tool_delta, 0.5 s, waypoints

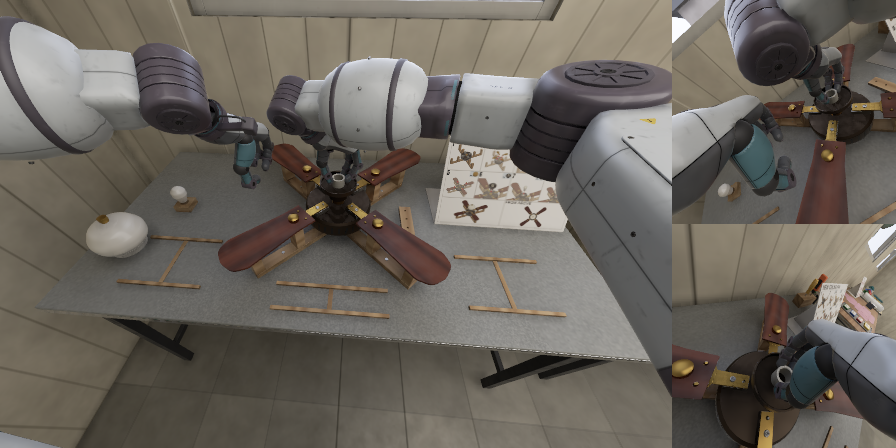R 4 427 564, -2 100 1, 92 2 39, 27, tips 21 35 152, 34 81 154, 9 83 154. L -177 346 458, -1 100 0, -19 0 -98, 16, tips 24 -32 133, 26 -83 135, 9 -54 93. Base. Camera 620, 0 75 67, 100 0 0

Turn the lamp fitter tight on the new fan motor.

R501502500498499607485t503526492i498488497m499484494 L500499501500500500499t500500500i500501500m500500500 B500500500
